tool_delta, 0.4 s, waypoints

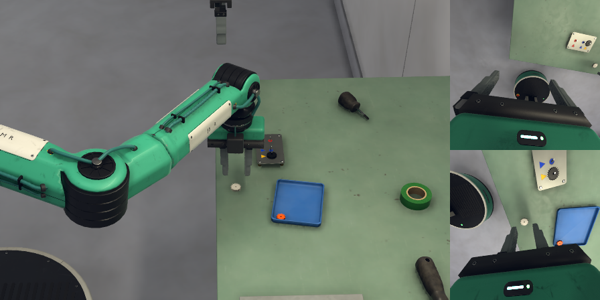R 11 1029 1147, 1 100 -1, 100 -1 -5, 34. L -20 883 1470, 0 100 0, 2 0 -100, 110. Camera 1935, -1 65 76, 100 1 0

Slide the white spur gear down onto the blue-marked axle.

R499497542499500497500 L500500500
